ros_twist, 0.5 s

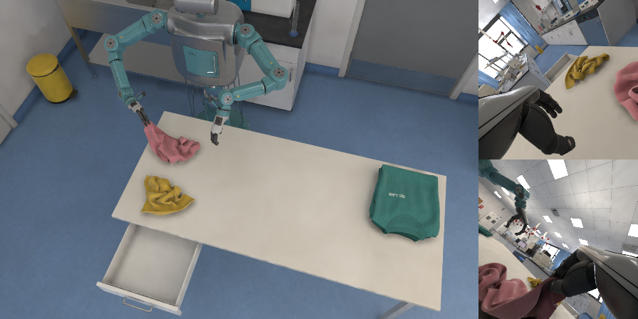R 526 -180 957, 46 64 -62, 48 41 77, 0, tips 17 40 125, 22 52 126, 4 49 126. L 551 237 1023, 0 0 -100, -100 5 0, 50, tips 15 -14 124, 21 -79 126, 4 -79 125. Base. Camera 1597 725 2678, -49 -18 -85, -30 95 -3

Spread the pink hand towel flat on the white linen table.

right_twist: {linear: {x: 0.010, y: 0.059, z: 0.113}, angular: {x: -0.06, y: -0.07, z: -0.15}}
right_gripper: {position: 0.000}
right_thumb: {thumb_x: 0.000, thumb_y: 0.000, thumb_z: 0.000}
right_index: {index_x: 0.000, index_y: 0.000, index_z: 0.000}
right_middle: {middle_x: 0.000, middle_y: 0.000, middle_z: 0.000}
left_twist: {linear: {x: 0.000, y: 0.000, z: 0.000}, angular: {x: 0.00, y: 0.00, z: 0.00}}
left_gripper: {position: 0.050}
left_thumb: {thumb_x: 0.000, thumb_y: 0.000, thumb_z: 0.000}
left_index: {index_x: 0.000, index_y: 0.000, index_z: 0.000}
left_middle: {middle_x: 0.000, middle_y: 0.000, middle_z: 0.000}
cmd_vel: {linear: {x: 0.000, y: 0.000}, angular: {z: 0.000}}
